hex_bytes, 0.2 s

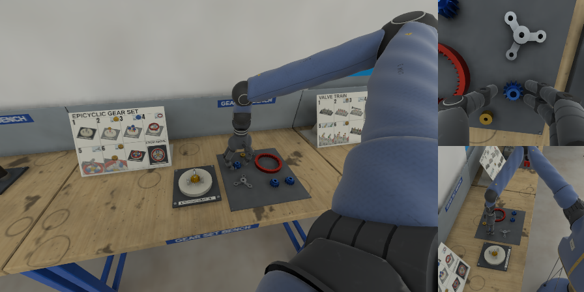R 95 564 603, 1 100 0, -97 1 -24, 52, tips 0 -38 176, 15 37 178, -15 37 178. Head -33 37. Camera 587, 0 60 80, 100 0 0

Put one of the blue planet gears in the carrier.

800800800800800800B588008348018007CB8018007BC804800800
